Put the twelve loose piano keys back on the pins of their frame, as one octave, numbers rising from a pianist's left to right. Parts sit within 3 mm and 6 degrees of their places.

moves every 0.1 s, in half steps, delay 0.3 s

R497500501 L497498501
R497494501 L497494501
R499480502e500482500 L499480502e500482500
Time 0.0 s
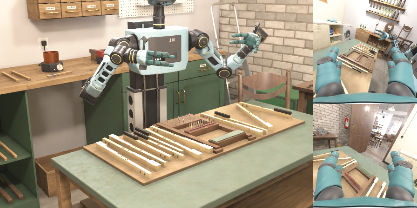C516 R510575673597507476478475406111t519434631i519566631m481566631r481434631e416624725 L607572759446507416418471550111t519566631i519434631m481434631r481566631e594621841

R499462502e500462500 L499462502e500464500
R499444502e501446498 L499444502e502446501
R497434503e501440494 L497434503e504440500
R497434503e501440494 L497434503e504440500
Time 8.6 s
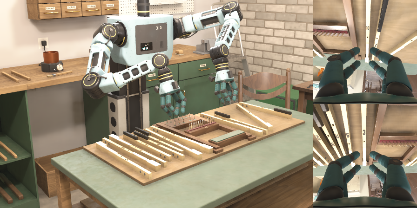C516 R517626650528593475575496566021t519481631i519519631m481519631r481481631e430601672 L578626695516593466577509563021t519519631i519481631m481481631r481519631e592535775

R549522447529500533500t500498501i500502501m500502501r500498501e608450468
R551534448529500533500t500504499i500492498m500492498r500508498e614446478
R540550459523500527500t500498501i500505502m500505502r500495502
R528564471516502518500t500499501
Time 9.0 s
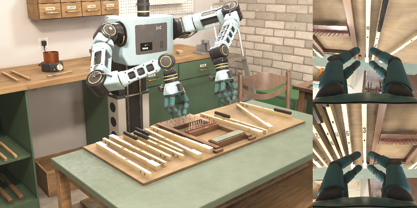C516 R521628645516598486575497566011t519485630i519513629m481513629r481487629e443595667 L578626695517593466577509563021t519519631i519481631m481481631r481519631e592535775

R513574486
R504578495503500503500
R500570500
R497560501
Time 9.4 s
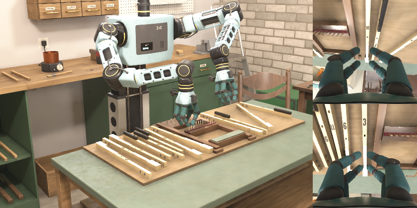C516 R528637638501600500576500565014t519484631i519515630m481515630r481485630e457590667 L578626695516593466577509563021t519519631i519481631m481481631r481519631e592535775

R497542501
R497528501
hold
hold
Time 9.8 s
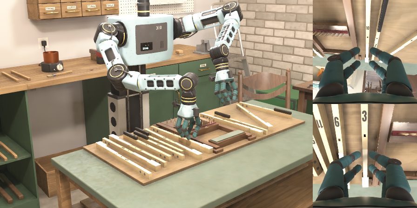C516 R529648638499600501576500566016t519483631i519516631m481516631r481484631e458592669 L578626695516593466577509563021t519519631i519481631m481481631r481519631e592535775

hold
Rt500505500i500495500m500495500r500505500
hold
Rt500505500
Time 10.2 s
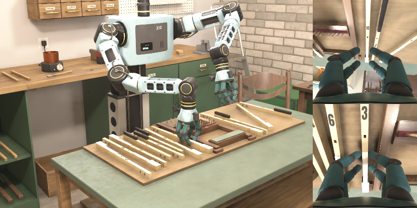C516 R528651638500600500575500566016t519483631i519516631m481516631r481484631e458593669 L578626695516593466577509563021t519519631i519481631m481481631r481519631e592535775

Rt500500499i500499500m500499500r500505500
Rt500509496i500486494m500486494r500514494
Rt500519490i500472484m500472484r500527484
Rt500526486i500462474m500462474r500536474
Rt500524486
hold
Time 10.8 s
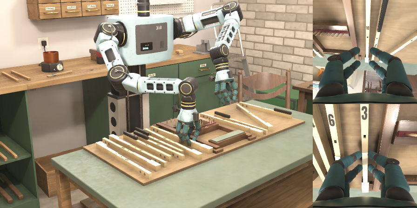C516 R528651638500600500576500566008t519488630i519513631m481513631r481488631e458593669 L578626695516593466577509563021t519519631i519481631m481481631r481519631e592535775

Rr500534476
Rt500523487
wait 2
L505500509501502498500t500502500i500498500m500498500r500502500
R499496502 L514500517502506495500
R499484502 L532504531505514489500
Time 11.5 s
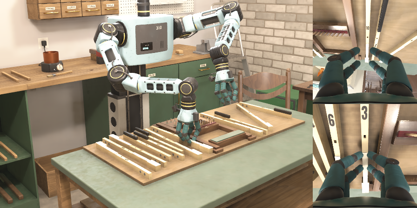C516 R528651638500600500575500566006t519490630i519512631m481512631r481490630e458593669 L578626695516593466577509563021t519519631i519481631m481481631r481519631e592535775

R498472504 L552508545508524486500
R498454504 L577516564512534481500
R498442504 L593522576514540478500
R500432504500496500500 L596528579515542476500
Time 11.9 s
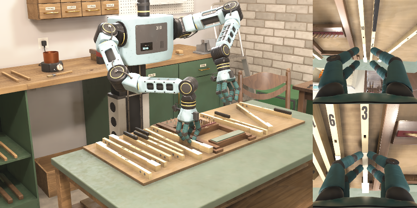C516 R528649638500600500576500566006t519490630i519512631m481512631r481490630e458592669 L583626699519593467582504557024t519520631i519480631m481480631r481520631e593534779

R501430507500488500500 L589530576517540477500
R502434516500474500500 L571526562514532482500
R505442524500460500500 L554520546511524485500e499494517
R508458536501442503500 L532512527506514492500e497490503
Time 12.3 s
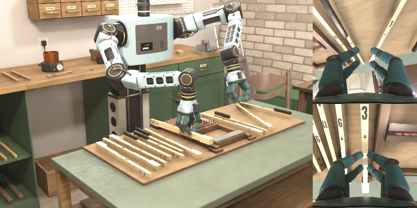C516 R529639638500600500574500567006t519490630i519512631m481512631r481490630e457590667 L599631712523593470593489536024t519521631i519480631m481479631r481521631e595535790

R511474544501428503500 L516504514
R515486550499416502500 L504500506
R515494555500412500500 L500498504501500498500
R515498555500410500500
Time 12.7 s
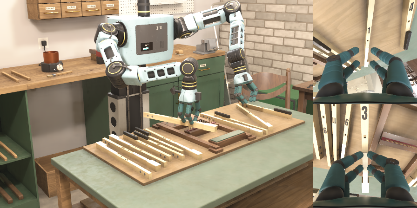C516 R530631643500600499551501586006t519490630i519512631m481512631r481490630e457588665 L606634718525593471595482524024t519521631i519480631m481479631r481521631e595534793

R515498557501408503500 L497498501
R515498555501408503500
R517498556501408503500
R517500556502408501500
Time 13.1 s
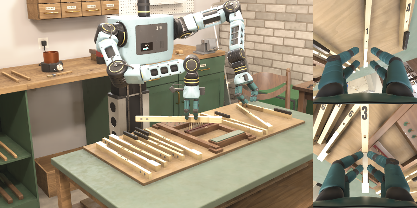C516 R533630652500600499500501600006t519490630i519512631m481512631r481490630e458587665 L607634718525593472595481524024t519521631i519480631m481479631r481521631e595534793

R517498556502408501500
R515498555500408500500t500522488i500463474m500463474e519498506
R515498557499410502500
R515498557499408502500
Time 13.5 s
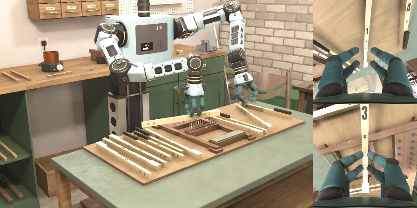C516 R537630662499600499448500585006t519490630i519512631m481512631r481490630e461585665 L607634718525593472595481524024t519521631i519480631m481479631r481521631e595534793

R515498555501410503500
R515498555501408503500
R515498555501408503500
R515498555502408501500
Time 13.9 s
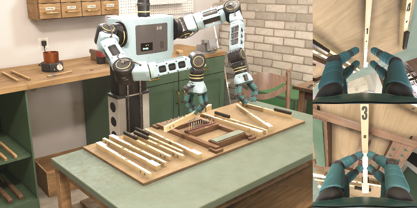C516 R540630671499600498411500546006t519490630i519512631m481512631r481490630e464585666 L607634718525593472595481524024t519521631i519480631m481479631r481521631e595534793

R515498555500410500500
R514500554500410500500
R514500552499414502500
R512502547501422503500
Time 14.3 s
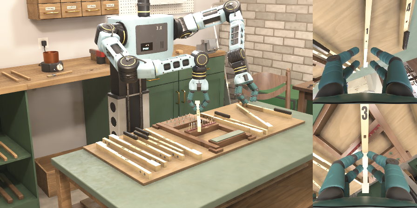C516 R543630680499600498400499494006t519490630i519512631m481512631r481490630e468582667 L607634718525593472595481524024t519521631i519480631m481479631r481521631e595534793

R509504539501436503500
R505510528502454501500
R503516519500470500500
R500516509501484498500
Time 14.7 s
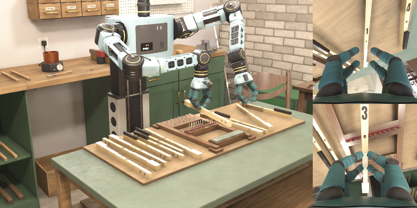C516 R545631689498600498414497449006t519490630i519512631m481512631r481490630e473581669 L607634718525593472595481524024t519521631i519480631m481479631r481521631e595534793

R498512504
R497506501
hold
hold
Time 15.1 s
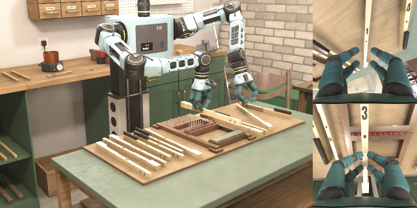C516 R546634691498600498422497438006t519490630i519512631m481512631r481490630e474581670 L607634718525593472595481524024t519521631i519480631m481479631r481521631e595534793

hold
hold
hold
R496498500 L495498502
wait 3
Rt500521489i500463473m500463473r500535475
